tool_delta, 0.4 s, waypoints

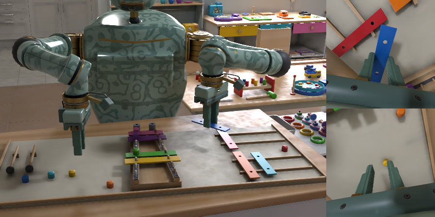R -219 508 1068, 0 100 0, -4 0 -100, 28. L 147 508 1254, 1 100 1, -65 1 -76, 26. Base. Camera 1456, 0 35 94, 100 0 0

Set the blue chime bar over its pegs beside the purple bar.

R410530517 L448587490499500451488 B500500500
